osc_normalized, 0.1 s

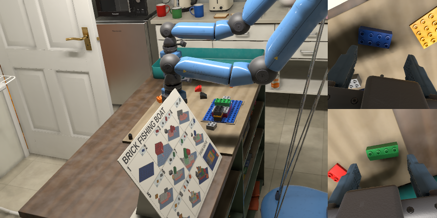R 640 -280 948, 0 0 -100, 88 -48 0, 78. L 586 146 948, 0 0 -100, 68 -73 0, 78. Base. Camera 405 1398 1657, 16 -87 -46, -99 -12 -11

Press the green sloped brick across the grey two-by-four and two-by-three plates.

[0.000, 0.000, 0.000, 0.000, 0.000, 0.000, -0.65, 0.000, 0.000, 0.000, 0.000, 0.000, 0.000, -0.66, 0.000, 0.000, 0.000]
